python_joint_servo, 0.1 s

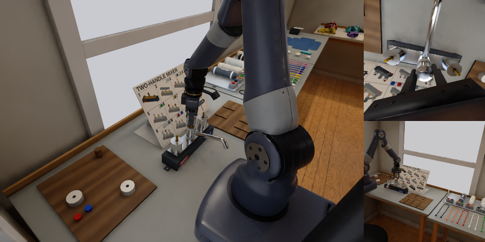R joints 28 34 105 0 41 -56, 397 -176 161, 0 0 -100, -48 88 0, 40. Torso joints 584. Base. Camera 56 388 655, 45 -65 -61, -81 -59 3
arm.servo_j([0.484, 0.599, 1.824, 0.003, 0.715, -0.983])
arm.gripper.move(0.040)
torso.move(0.584)
base.move(0.000, 0.000, 0.000)

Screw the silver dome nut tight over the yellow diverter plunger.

arm.servo_j([0.485, 0.605, 1.825, 0.001, 0.710, -0.984])
arm.gripper.move(0.030)
